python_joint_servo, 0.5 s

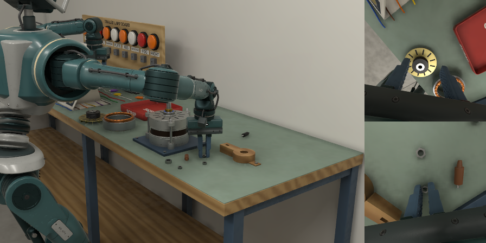R joints 90 68 -105 101 87 -75 -27, 438 -370 863, 1 0 -100, -87 50 -1, 12. L joints 101 67 -88 121 99 -97 -80, 379 275 1018, 2 0 -100, 71 -71 1, 56. Torso joints 380. Base. Camera -466 -1493 1412, 56 77 -29, 81 -59 0
right.servo_j([1.566, 1.191, -1.835, 1.759, 1.513, -1.304, -0.476])
right.gripper.move(0.012)
left.servo_j([1.755, 1.164, -1.538, 2.106, 1.725, -1.696, -1.404])
left.gripper.move(0.056)
torso.move(0.380)
base.move(0.000, 0.000, 0.000)

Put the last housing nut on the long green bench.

right.servo_j([1.562, 1.191, -1.836, 1.758, 1.511, -1.299, -0.476])
right.gripper.move(0.027)
